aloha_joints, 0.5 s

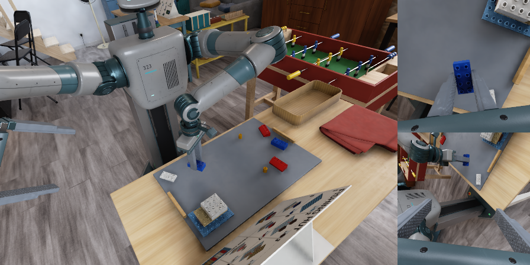R joints -40 124 38 67 162 -112 -12, 510 -443 386, -33 66 -67, 23 -64 -74, 128. L joints 104 4 -106 106 -80 72 -55, 477 -85 83, -1 0 -100, 46 -89 -1, 30. Torso joints 612. Camera 989 -353 732, -66 38 -65, 57 82 -10
[1.818, 0.074, -1.855, 1.850, -1.390, 1.253, -0.955, 0.24, -0.694, 2.170, 0.661, 1.172, 2.821, -1.949, -0.206, 1.00, 0.612]

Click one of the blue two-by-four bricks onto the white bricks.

[1.733, -0.081, -1.792, 1.238, -1.342, 1.403, -1.757, 0.14, -0.693, 2.169, 0.661, 1.174, 2.821, -1.949, -0.205, 1.00, 0.612]
